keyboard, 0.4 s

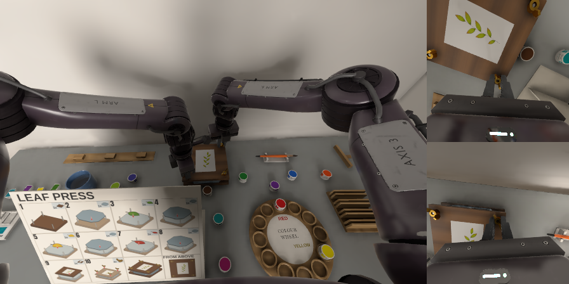R 35 528 473, -4 99 14, 97 0 26, 13. L -99 528 324, 0 100 -1, 36 -1 -93, 13. Base. Camera 601, 0 74 68, 100 0 0

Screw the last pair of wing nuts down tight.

R> a1 w1 k5 e51 j2 x13 L> a1 e51 x12
